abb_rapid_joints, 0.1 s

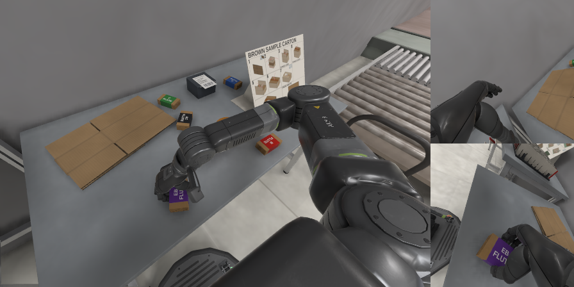R joints 81 45 -94 129 65 -60 18, 333 -78 45, -7 -18 -98, 36 91 -19, 51, tips 16 14 124, 21 79 125, 4 79 125, -12 78 121, -27 76 109. L joints 41 42 1 125 44 -84 17, 519 293 297, 49 -9 -87, -85 15 -50, 96, tips 15 12 123, 21 -106 124, 4 -106 125, -13 -107 122, -28 -104 102. Torso joints 236. Base. Head -32 46. Camera 107 -42 558, 52 -37 -77, -53 -85 5
T_ROB_R: MoveAbsJ [80.6,45.5,-94.2,128.6,64.6,-60.3,18.4], vmax, fine, tool0;
T_ROB_R: g_MoveTo 50.7;
T_ROB_R: Set_thumb [16.2,13.5,124.5];
T_ROB_R: Set_index [21.3,79.3,125.2];
T_ROB_R: Set_middle [4.2,79.1,125.0];
T_ROB_R: Set_ring [-12.4,78.1,121.3];
T_ROB_R: Set_little [-27.3,75.6,109.3];
T_ROB_L: MoveAbsJ [41.2,41.8,1.0,125.1,44.3,-84.2,17.5], vmax, fine, tool0;
T_ROB_L: g_MoveTo 96.0;
T_ROB_L: Set_thumb [15.1,12.0,123.1];
T_ROB_L: Set_index [21.1,-105.7,124.2];
T_ROB_L: Set_middle [4.0,-106.2,125.3];
T_ROB_L: Set_ring [-12.6,-106.9,121.5];
T_ROB_L: Set_little [-28.1,-104.4,102.2];
Set_torso [235.5];
Set_base [0.0,0.0,0.0];
Set_head [-32.1,46.0];

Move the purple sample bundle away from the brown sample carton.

T_ROB_R: MoveAbsJ [83.7,52.5,-93.5,132.2,67.8,-60.7,19.1], vmax, fine, tool0;
T_ROB_R: g_MoveTo 36.2;
T_ROB_R: Set_thumb [18.5,54.6,112.4];
T_ROB_R: Set_index [20.7,58.3,121.1];
T_ROB_R: Set_middle [4.6,66.2,122.1];
T_ROB_R: Set_ring [-12.4,73.7,120.9];
T_ROB_R: Set_little [-27.3,74.5,109.4];
T_ROB_L: MoveAbsJ [41.1,41.8,1.0,125.2,44.2,-84.2,17.5], vmax, fine, tool0;
Set_base [0.0,0.1,0.0];
Set_head [-31.9,46.0];
